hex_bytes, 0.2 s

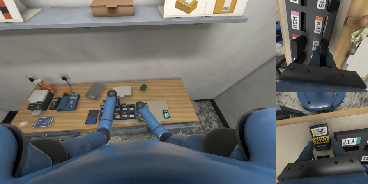R 17 912 305, 0 100 0, -99 0 -12, 59. L -210 859 387, 0 100 1, -7 -1 100, 18. Base. Camera 947, 0 84 54, 100 0 0

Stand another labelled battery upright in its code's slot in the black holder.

8008008218008008005E3816801842800800800D84800800800
